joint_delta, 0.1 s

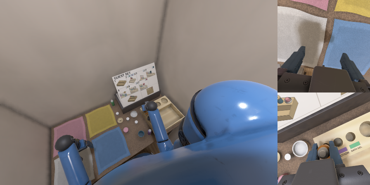R joints 13 -12 118 -1 -76 1, 457 -307 131, 48 -12 -87, -25 -97 0, 29. L joints 4 -8 119 0 -111 -4, 377 236 126, 0 0 -100, 1 -100 0, 94. Torso joints 790. Base. Camera 97 -38 891, 55 -31 -78, -49 -87 0

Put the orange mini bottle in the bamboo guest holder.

R500499493499508500493
